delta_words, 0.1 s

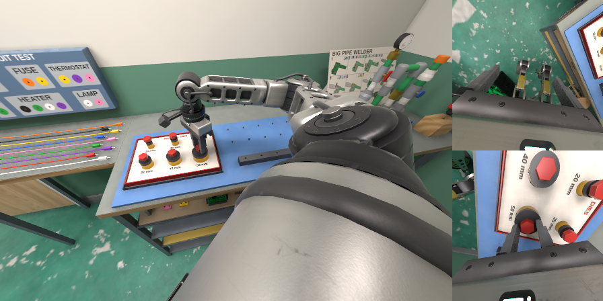R -94 371 381, 0 100 0, -66 0 75, 35. L -338 157 2, 0 100 0, 60 0 80, 110. Base. Head -53 46. Camera 1214, 0 72 70, 100 0 0

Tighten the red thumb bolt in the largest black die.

R right 0 ccw 25 L right 0 B500500500 E500500
